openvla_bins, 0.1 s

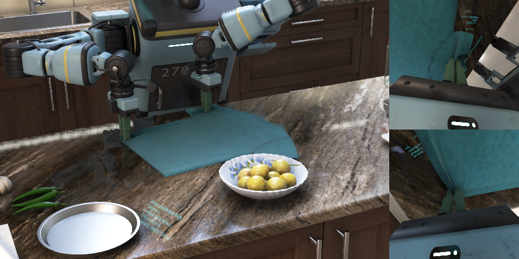R -197 16 1765, 3 93 36, 50 30 -81, 7. L 38 -68 1953, 3 93 38, -51 -31 80, 3. Base. Camera 1536, -3 -93 -37

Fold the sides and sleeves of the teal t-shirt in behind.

128 127 128 129 128 128 18 128 127 127 129 128 128 1 128 128 128
